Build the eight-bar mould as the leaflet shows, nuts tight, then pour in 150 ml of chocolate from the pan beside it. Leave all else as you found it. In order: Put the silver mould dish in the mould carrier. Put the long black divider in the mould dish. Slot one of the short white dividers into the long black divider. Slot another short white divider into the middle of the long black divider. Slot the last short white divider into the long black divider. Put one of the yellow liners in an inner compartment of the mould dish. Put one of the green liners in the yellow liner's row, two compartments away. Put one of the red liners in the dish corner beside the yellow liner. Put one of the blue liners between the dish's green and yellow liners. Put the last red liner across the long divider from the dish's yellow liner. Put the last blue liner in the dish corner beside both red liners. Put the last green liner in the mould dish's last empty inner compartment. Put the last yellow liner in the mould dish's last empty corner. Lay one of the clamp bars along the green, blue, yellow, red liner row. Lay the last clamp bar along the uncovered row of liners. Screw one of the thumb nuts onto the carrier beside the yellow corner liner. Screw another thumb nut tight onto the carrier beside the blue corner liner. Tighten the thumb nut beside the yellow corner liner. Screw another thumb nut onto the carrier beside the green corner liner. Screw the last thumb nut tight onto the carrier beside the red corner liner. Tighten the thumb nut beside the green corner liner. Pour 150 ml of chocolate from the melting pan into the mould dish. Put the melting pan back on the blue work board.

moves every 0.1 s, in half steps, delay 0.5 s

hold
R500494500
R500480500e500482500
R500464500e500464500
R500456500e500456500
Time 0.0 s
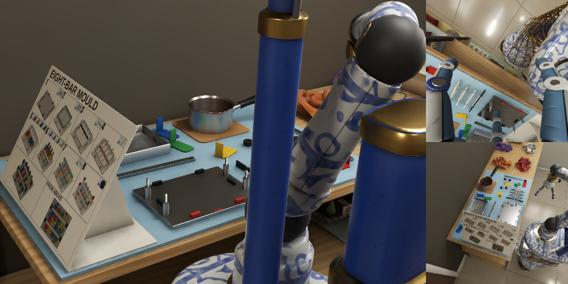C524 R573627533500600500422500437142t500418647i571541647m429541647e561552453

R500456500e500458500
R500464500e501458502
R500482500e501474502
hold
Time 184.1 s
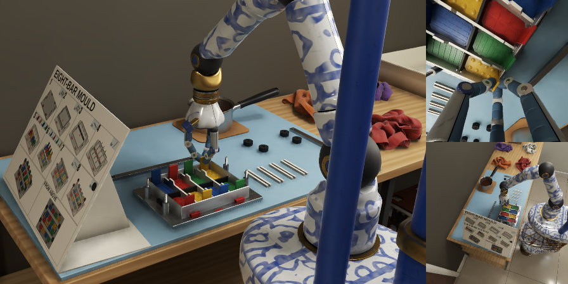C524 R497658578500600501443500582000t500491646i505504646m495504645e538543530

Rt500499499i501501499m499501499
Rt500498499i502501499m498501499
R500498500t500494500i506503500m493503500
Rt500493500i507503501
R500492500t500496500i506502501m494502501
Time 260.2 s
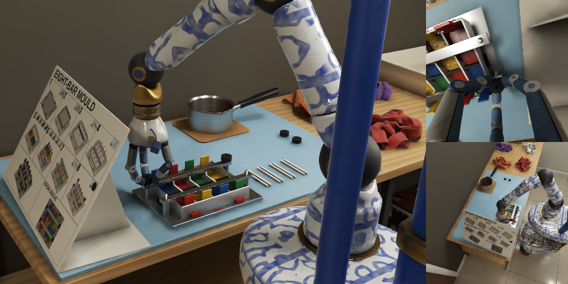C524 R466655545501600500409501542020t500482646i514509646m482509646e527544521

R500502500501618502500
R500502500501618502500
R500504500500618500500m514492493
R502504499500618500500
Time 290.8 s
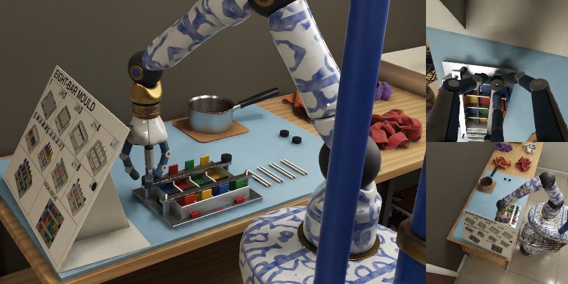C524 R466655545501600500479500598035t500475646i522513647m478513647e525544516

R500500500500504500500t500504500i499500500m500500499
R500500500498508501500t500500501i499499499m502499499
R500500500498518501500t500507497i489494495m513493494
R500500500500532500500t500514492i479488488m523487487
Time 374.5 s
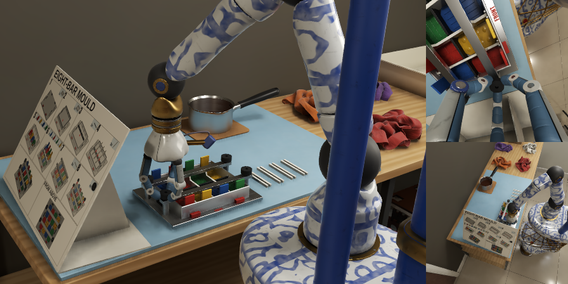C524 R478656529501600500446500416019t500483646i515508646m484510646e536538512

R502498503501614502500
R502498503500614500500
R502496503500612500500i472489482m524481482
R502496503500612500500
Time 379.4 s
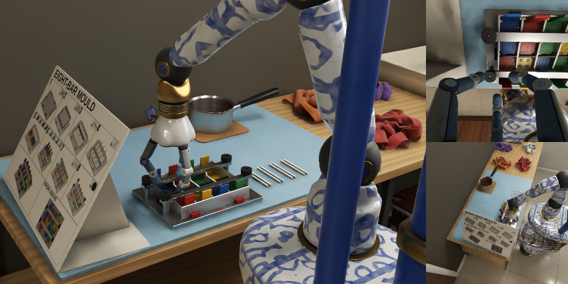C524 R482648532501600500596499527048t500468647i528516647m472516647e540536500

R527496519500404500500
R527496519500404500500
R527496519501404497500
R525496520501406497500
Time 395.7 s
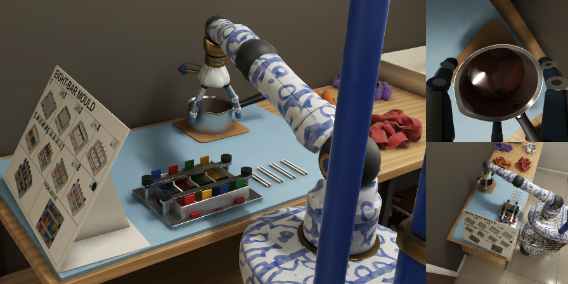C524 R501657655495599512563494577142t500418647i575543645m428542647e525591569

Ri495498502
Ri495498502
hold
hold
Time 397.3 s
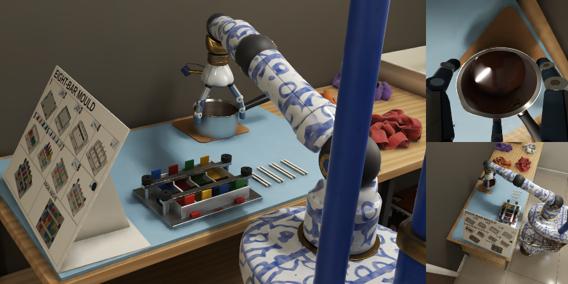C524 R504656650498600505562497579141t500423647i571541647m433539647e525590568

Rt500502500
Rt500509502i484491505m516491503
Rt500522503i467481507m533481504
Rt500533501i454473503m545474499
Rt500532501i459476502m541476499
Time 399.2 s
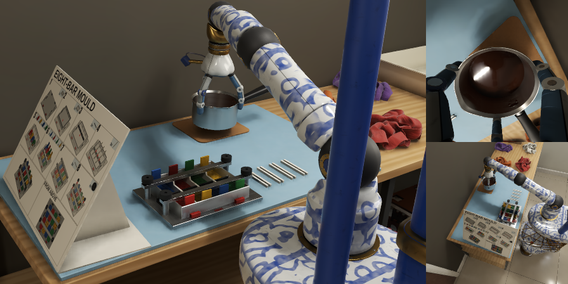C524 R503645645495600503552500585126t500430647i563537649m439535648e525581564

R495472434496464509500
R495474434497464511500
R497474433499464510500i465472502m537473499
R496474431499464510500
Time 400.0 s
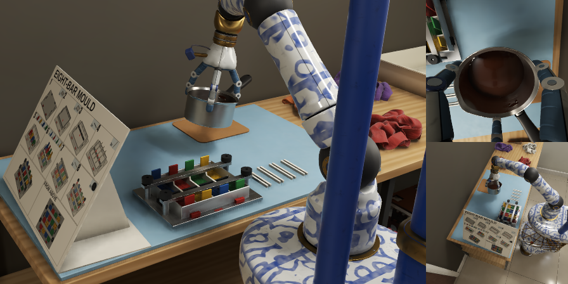C524 R500634616481598493499507600126t500430647i563536649m439535648e528555543

R494480432501466513500
R494480432501466513500i466472502m536473499
R495482434503466514500
R495484434503466514500
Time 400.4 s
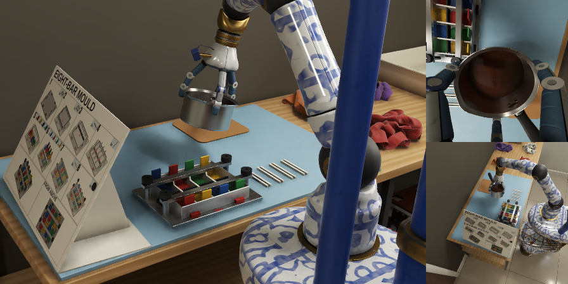C524 R499630601475596487472505596126t500430647i563536649m439534648e534546533

R496486431503466514500
R495488430504466516500
R496490431504466516500i467472502
R496492431504466516500
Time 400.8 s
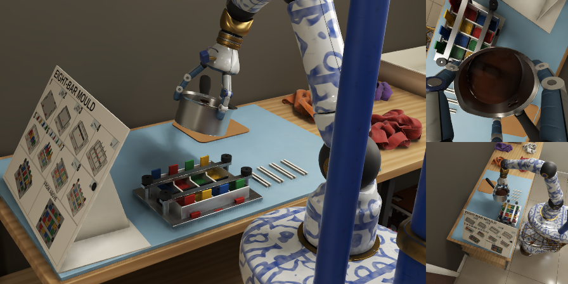C524 R497627586468593482447499585126t500430647i563536649m439534648e542540525

R494496432505468518500
R495502434505468518500
R497512445504476511500i468472502m535473500
R497522458504484507500
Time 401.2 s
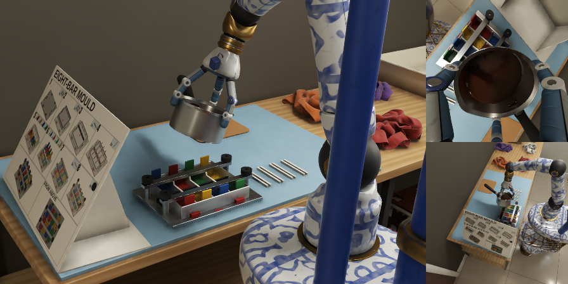C524 R495625570463590476428488568126t500429647i563535649m439534648e549536517

R499524478502492503500
R502520492
R502512499
Rt500533502i469473502m534473499
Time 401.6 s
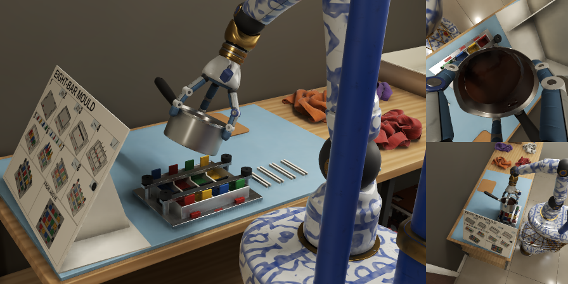C524 R494626556459587472417477550126t500429647i563535649m439534648e555534511

hold
hold
R501494502501500502500
hold
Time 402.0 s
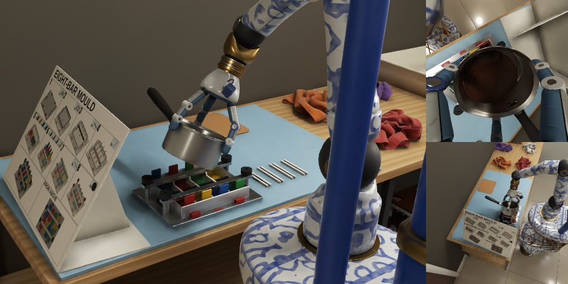C524 R494632553459586471415475547126t500429647i563534649m439533648e554534511

hold
Ri470473502m533473499
hold
hold
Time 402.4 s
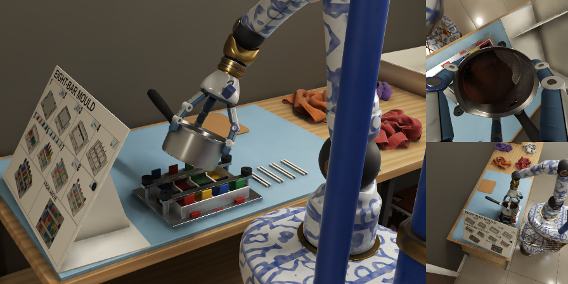C524 R494631553459586471415475547126t500429647i563534649m439533648e554534511

hold
Ri471472502
hold
hold
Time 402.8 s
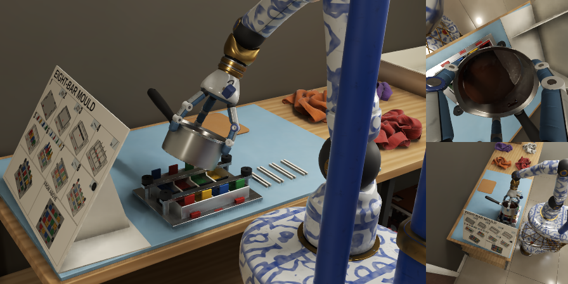C524 R494631553458586471415475547126t500429647i563534649m439533648e554534511

Ri472473502m532472500
hold
hold
hold
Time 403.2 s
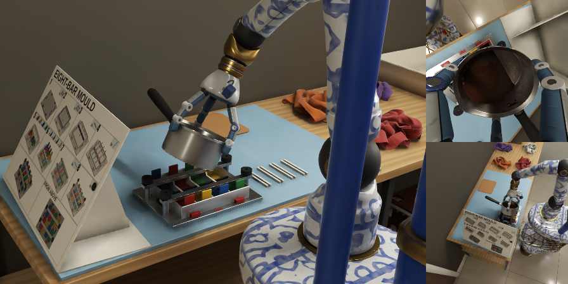C524 R494631553458586471415475547126t500428647i563534649m439533648e554534511

hold
hold
hold
hold
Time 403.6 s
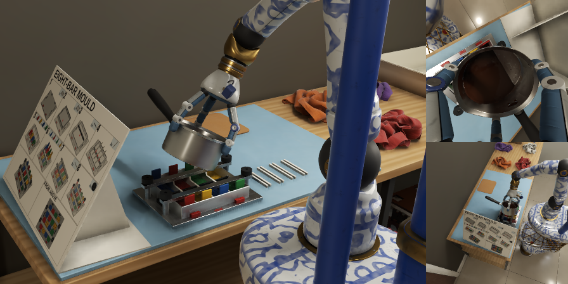C524 R494631553458586471415475547126t500428647i563534649m439533648e554534511

Rt500534502i473473502m531472500
hold
hold
hold
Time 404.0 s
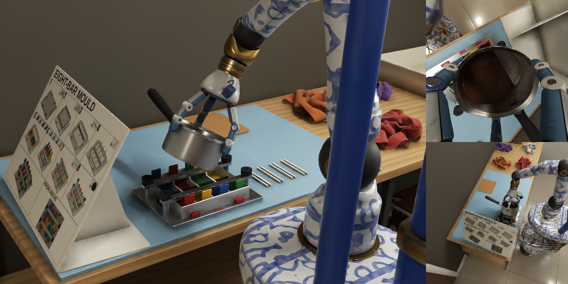C524 R494631553458586471415475547126t500428647i563534649m439533648e554534511

hold
Ri474472502
hold
hold
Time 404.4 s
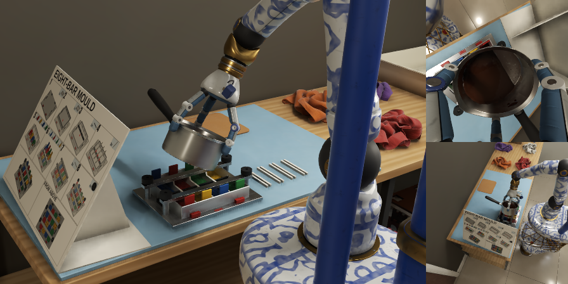C524 R494631553458586471415475547126t500428647i563534649m439532648e554534511

hold
hold
hold
Ri475473502m530472500
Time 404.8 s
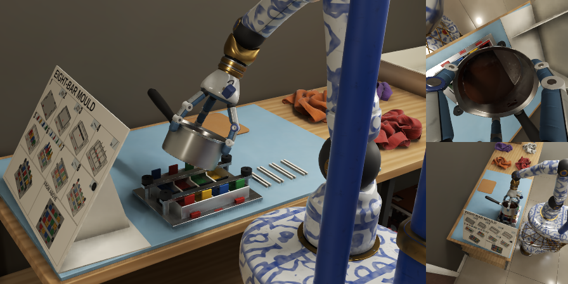C524 R494631553458586471415475547126t500428647i564534649m439532648e554534511

hold
hold
hold
hold
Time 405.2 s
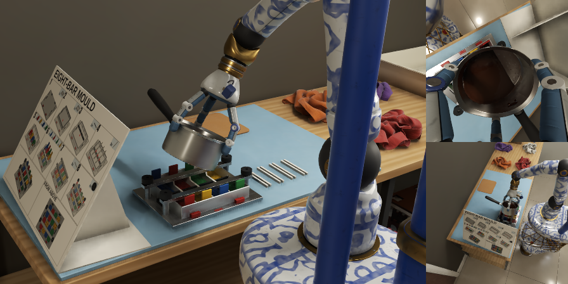C524 R494631553458586471415475547126t500428647i564534649m439532648e554534511

hold
Rt500535502i476472502m529472500
hold
hold
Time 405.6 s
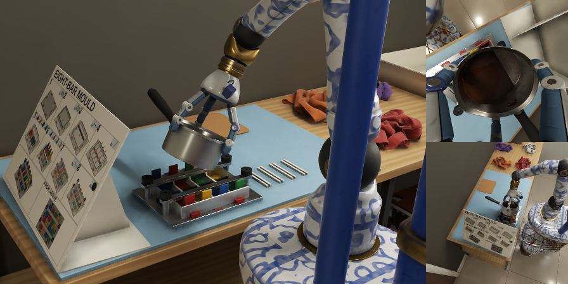C524 R494631553458586471415475547126t500428647i564534649m439532648e554534511

hold
hold
hold
hold
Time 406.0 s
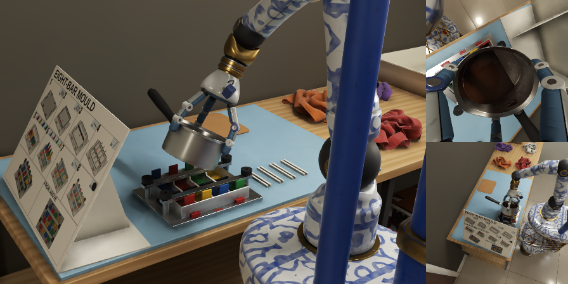C524 R494631553458586471415475547126t500428647i564533649m438532648e554534511

hold
Ri477472502m528472500
hold
hold
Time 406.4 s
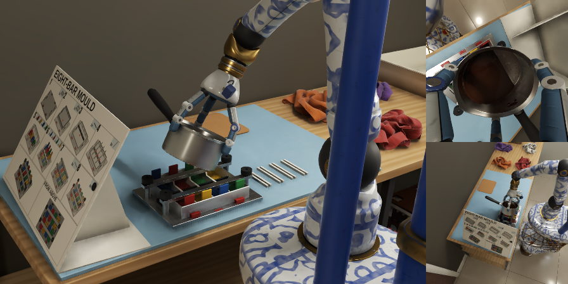C524 R494631553458586471415475547126t500428647i564533649m438532648e554534511

hold
hold
hold
hold
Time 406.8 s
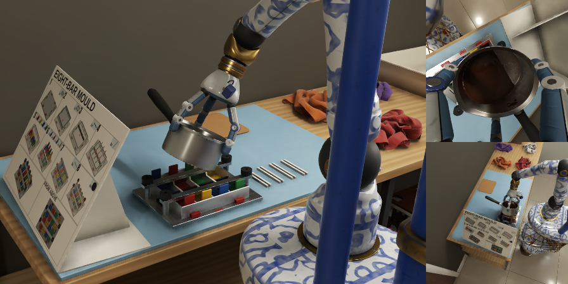C524 R494631553458586471415475547126t500428647i564533649m438532648e554534511

Ri478473502
hold
hold
R505508497496504505500
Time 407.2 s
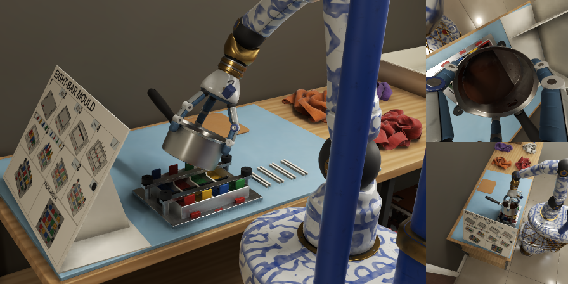C524 R494631553458586471415475547126t500428647i564533649m438532648e554534511

R509518495491506509500
R511522496490508510500
R511518496488508511500
R511506496487504514500
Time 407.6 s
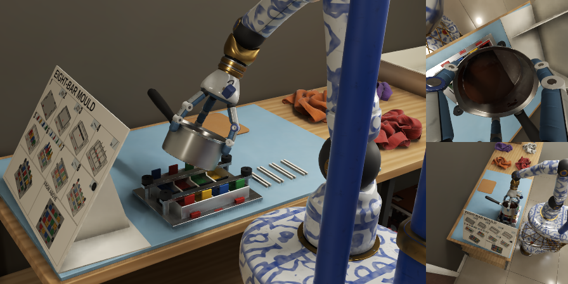C524 R494631553458586471415475547126t500428647i564533649m438532648e554534511

R513494499486502519500t499536502i479472502m527472500
R512490498487500518500
R511492499490500515500
R509496500492500514500
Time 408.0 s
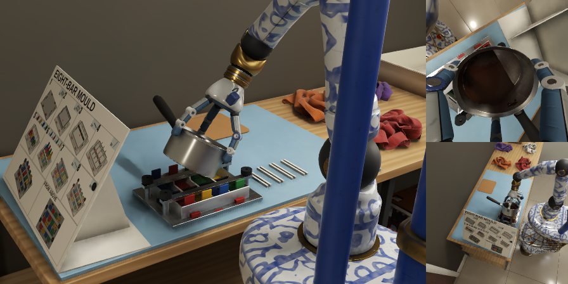C524 R495636552451580467420473554126t500428647i564533649m438532648e553535514

R506498503492500514500
R505498504492500514500
R505498504494500510500
R504500503497500506500
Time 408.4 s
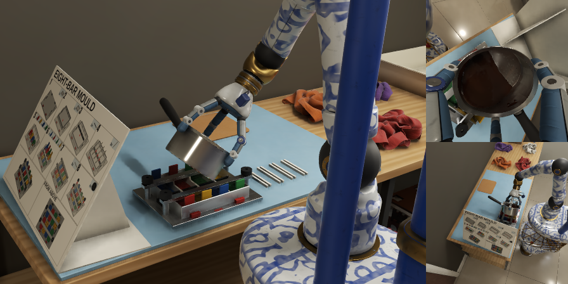C524 R497635551441570460424468557127t500428647i564532649m438531648e552536518

R503500501497500504500
R502500499
R502500499499498503500
R503498501e490504506
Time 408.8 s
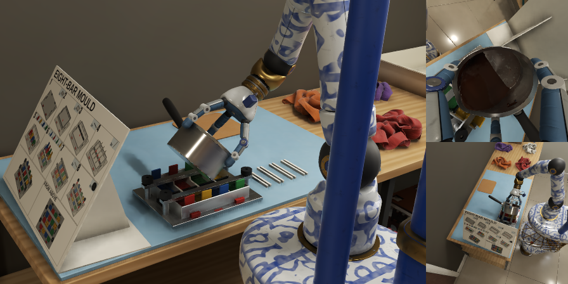C524 R498635552435562457427465559127t500428647i564532649m438531648e550538523

R501498502499500503500
R502496499497500504500t499537502i479474502
R503496501
R501496502499500503500
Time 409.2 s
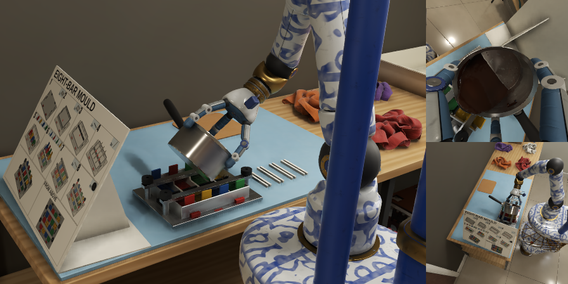C524 R498636552434560455428464559127t500428647i564532649m438531648e549538525

R501498502499500503500
R503498501499500503500
R501496502497500504500
R501496502
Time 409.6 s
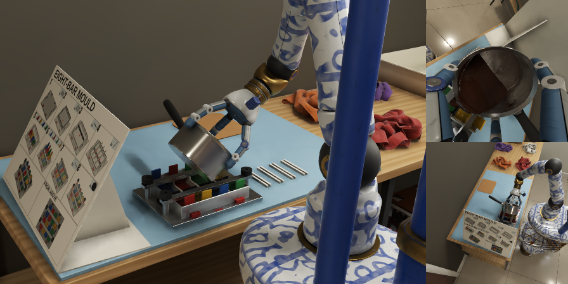C524 R498636552433559454428464560127t500428647i564532649m438531648e547539526

R500498504499500503500
R498498505499500503500
R496496509499500503500
R495496512497500504500
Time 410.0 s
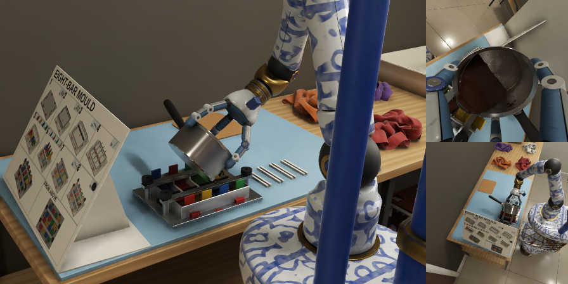C524 R498635552432557454429464560127t500428647i564532649m438531648e547539527

R493496513
R491498509499500503500
R490498503500502504500
R491498500498502505500
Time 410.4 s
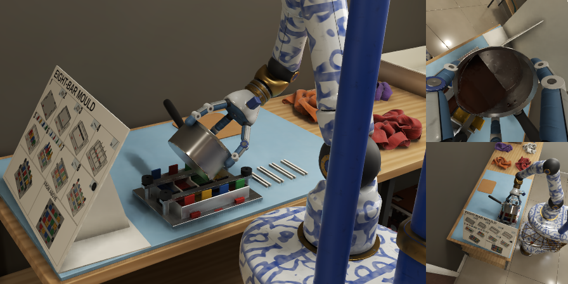C524 R498635554431556453429463560127t500428647i564532649m438531648e546540528

R493496499
R494496497499500503500
R493496495499500503500
R493498495497500504500
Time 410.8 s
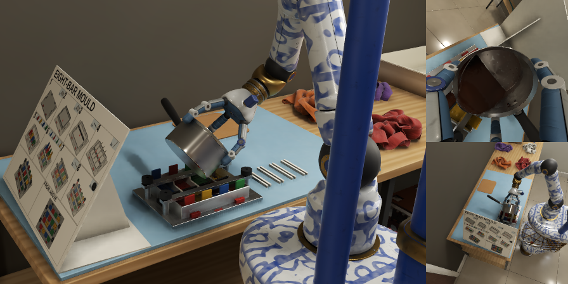C524 R496635555430554453430463561127t500428647i564532649m438531648e545541530

R493498495
R494496494497500504500
R494496494498500505500
R494498494
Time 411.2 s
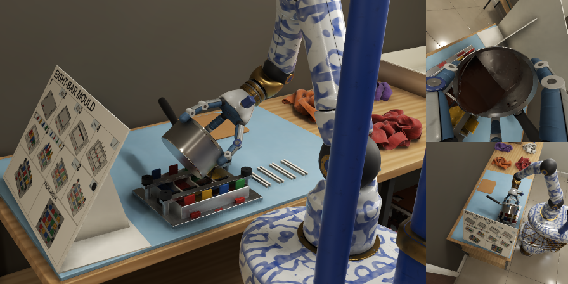C524 R494635555429552452431462562127t500428647i564532649m438531648e544542531

R494498494499500503500
R493496492497500504500
R494496494497500504500
R495498491497500504500t499538502i480475503
